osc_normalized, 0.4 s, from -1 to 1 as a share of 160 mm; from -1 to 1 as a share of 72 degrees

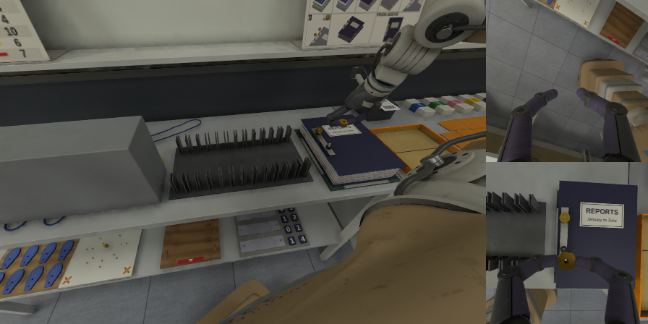R 286 -563 163, 31 -19 -93, -46 -89 3, 20, tips 0 -19 129, 0 17 130. L 318 409 223, 0 0 -100, 0 -100 0, 30, tips 0 24 146, 0 -23 147. Base. Head -37 46. Camera 92 -49 480, 56 -41 -72, -60 -80 0

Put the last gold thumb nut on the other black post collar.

[-0.018, 0.038, -0.296, 0.032, 0.024, 0.000, 0.92, 0.000, 0.000, 0.000, 0.000, 0.000, 0.000, 0.000, -0.002, 0.001, 0.000, 0.000, 0.000, 0.52, 0.000, 0.000, 0.000, 0.000, 0.000, 0.000, 0.000, 0.000, 0.000, 0.000, 0.000]
